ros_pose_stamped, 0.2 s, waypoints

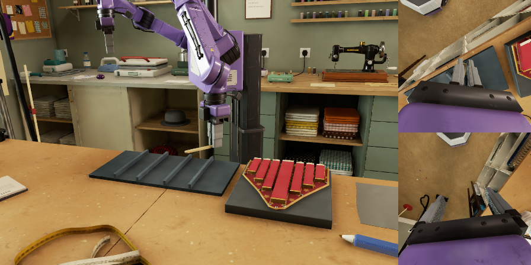R 487 41 314, 0 0 -100, 0 100 0, 94. L 200 568 62, 1 0 -100, -26 96 0, 11. Camera 455 1491 408, -21 -93 -31, -97 23 -3
right_pose: {position: {x: 0.4870, y: 0.0411, z: 0.3143}, orientation: {x: 0.000, y: -1.000, z: 0.000, w: 0.001}}
right_gripper: {position: 0.0940}
left_pose: {position: {x: 0.1996, y: 0.5678, z: 0.0619}, orientation: {x: -0.133, y: 0.991, z: 0.001, w: 0.004}}
left_gripper: {position: 0.0109}

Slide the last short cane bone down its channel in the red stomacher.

right_pose: {position: {x: 0.4871, y: 0.0410, z: 0.3142}, orientation: {x: 0.000, y: -1.000, z: 0.000, w: 0.001}}
left_pose: {position: {x: 0.1530, y: 0.5653, z: 0.0617}, orientation: {x: -0.232, y: 0.973, z: 0.001, w: -0.001}}
left_gripper: {position: 0.0000}
